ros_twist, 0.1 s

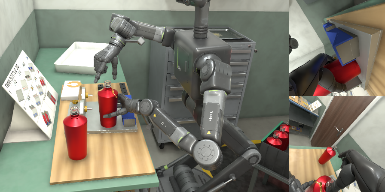R 458 115 274, 15 14 -98, 71 67 21, 72, tips 15 -12 123, 15 106 124, 6 44 74, -10 40 66, -22 39 59. L 451 75 98, 95 -13 -30, 14 99 3, 69, tips 17 -4 125, 21 -90 128, 4 -86 126, -13 -90 121, -27 -102 104. Base. Camera 554 1194 762, -21 -86 -46, -98 21 5

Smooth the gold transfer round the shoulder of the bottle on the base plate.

right_twist: {linear: {x: 0.005, y: -0.007, z: -0.067}, angular: {x: -0.05, y: -0.02, z: 0.05}}
right_gripper: {position: 0.072}
right_thumb: {thumb_x: 0.000, thumb_y: 0.000, thumb_z: 0.000}
right_index: {index_x: 0.000, index_y: 0.000, index_z: 0.000}
right_middle: {middle_x: 0.000, middle_y: 0.000, middle_z: 0.000}
right_ring: {ring_x: 0.000, ring_y: 0.000, ring_z: 0.000}
right_little: {little_x: 0.000, little_y: 0.000, little_z: 0.000}
left_twist: {linear: {x: 0.000, y: 0.000, z: 0.000}, angular: {x: 0.00, y: 0.00, z: 0.00}}
left_gripper: {position: 0.055}
left_thumb: {thumb_x: 0.000, thumb_y: 0.000, thumb_z: 0.000}
left_index: {index_x: 0.000, index_y: 0.000, index_z: 0.000}
left_middle: {middle_x: 0.000, middle_y: 0.000, middle_z: 0.000}
left_ring: {ring_x: 0.000, ring_y: 0.000, ring_z: 0.000}
left_little: {little_x: 0.000, little_y: 0.000, little_z: 0.000}
cmd_vel: {linear: {x: 0.000, y: 0.000}, angular: {z: 0.00}}
